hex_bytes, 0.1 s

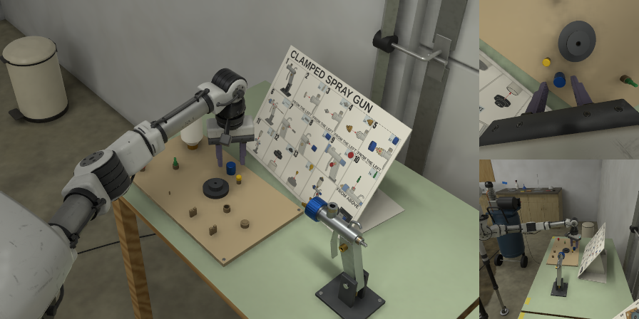R -26 989 1150, 1 100 0, -99 1 -12, 45. Base. Camera 1030, 0 65 76, 100 1 0

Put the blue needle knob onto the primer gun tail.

7FE802843800800823982800800800
